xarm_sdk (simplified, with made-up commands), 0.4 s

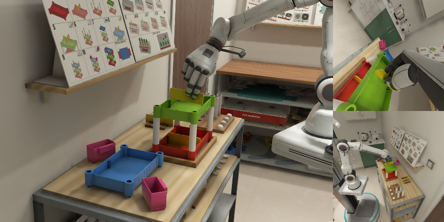R 463 345 260, 33 18 -93, -42 91 4, 0, tips 22 57 176, 34 78 178, 9 77 177, -15 61 79, -31 59 72. Base. Camera -497 1471 667, 66 -68 -31, -71 -71 3
arm.set_servo_cartesian([462.6, 344.6, 259.7, 177.8, 21.9, -156.3])
arm.set_gripper_position(0)
arm.move_thumb(22.0, 56.8, 176.0)
arm.move_index(34.0, 78.2, 178.1)
arm.move_middle(8.9, 77.2, 177.5)
arm.move_ring(-14.5, 61.3, 79.4)
arm.move_little(-31.3, 59.4, 72.3)
base.move(0.0, 0.0, 0.0)

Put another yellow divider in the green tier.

arm.set_servo_cartesian([463.6, 344.5, 256.3, 178.5, 19.9, -154.0])
arm.move_thumb(23.6, 65.5, 173.2)
arm.move_index(33.1, 73.7, 176.4)
arm.move_middle(8.5, 72.4, 175.0)
arm.move_ring(-14.8, 61.7, 79.0)
arm.move_little(-30.7, 59.3, 72.4)
base.move(-0.1, -0.2, 0.0)
